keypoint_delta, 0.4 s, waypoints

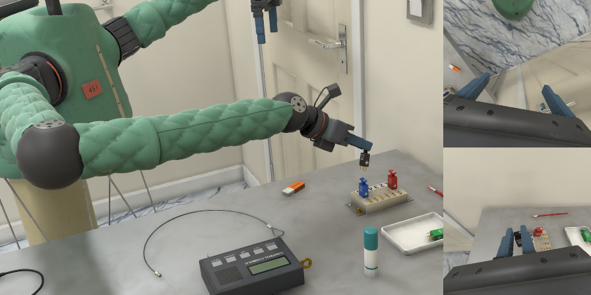R 255 556 1140, 81 56 19, 36 -21 -91, 16. L 84 372 1537, 0 100 0, 36 0 93, 110. Camera 673, -5 42 91, 99 12 0

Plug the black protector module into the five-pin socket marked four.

R480523467531430510517445537 L500500500500501500500501500
